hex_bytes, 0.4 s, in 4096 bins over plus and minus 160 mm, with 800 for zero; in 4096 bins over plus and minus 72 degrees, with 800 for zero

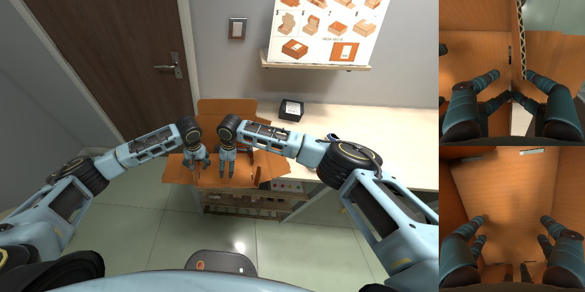R 33 539 349, 0 100 2, -9 2 -100, 89, tips 19 -52 131, 19 53 131, -19 54 131, -19 -54 131. L -92 535 352, 1 100 8, -100 1 0, 38, tips 19 27 131, 19 -27 131, -19 -7 126, -19 7 125. Base. Camera 574, 0 76 64, 100 0 0

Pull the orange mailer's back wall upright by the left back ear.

8778A56598887B3B5359B7FF8348098007C98048007CD8048008458088067FD7FB800800800A88800800800800800800800800800800800800800800800
